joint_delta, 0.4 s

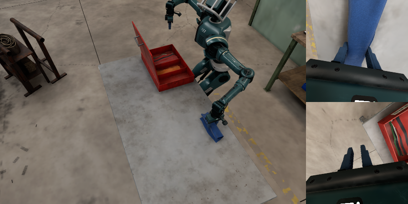R joints 100 67 -84 124 101 -100 58, 360 -267 186, 0 0 -100, -1 100 0, 20. L joints 92 124 -102 83 90 -79 -111, 103 707 39, 0 1 -100, 94 33 0, 44. Torso joints 338. Base. Camera 471 1518 1319, 3 -62 -78, -100 -1 -3

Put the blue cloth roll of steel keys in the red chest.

R499503500500500501498500 L488504531511502479501491
